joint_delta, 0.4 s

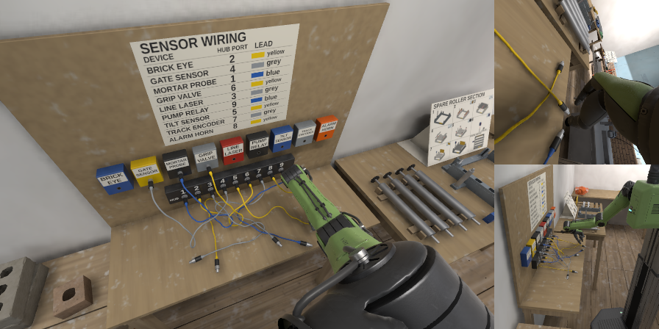R joints 18 32 53 -113 96, 304 -491 883, -42 27 -87, -60 -80 4, 15, tips 14 26 124, 15 68 125, 7 43 74, -10 40 66. Torso joints 868. Base. Head -34 46. Camera 116 -47 1625, 58 -39 -72, -56 -83 0

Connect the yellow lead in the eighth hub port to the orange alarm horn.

R501500490502503500t500500499i500500500m500500500r500500500 B500500500
